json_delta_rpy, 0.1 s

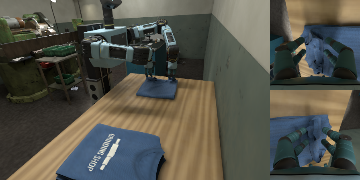R 266 186 85, -2 30 -95, -6 95 30, 38, tips 18 -29 131, 19 25 131, -19 25 131, -19 -25 131. L 443 212 85, -2 29 -96, 6 -95 -29, 50, tips 19 33 131, 19 -33 131, -19 -33 131, -19 33 131. Base. Camera 633 -865 536, -39 79 -47, 91 41 -6

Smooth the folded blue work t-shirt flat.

{"right": {"position": {"x": 6.7, "y": -10.0, "z": -0.3}, "grip": 0.28, "thumb": {"thumb_x": 0.0, "thumb_y": 1.2, "thumb_z": 0.0}}, "left": {"position": {"x": -0.8, "y": -1.6, "z": 0.0}}}
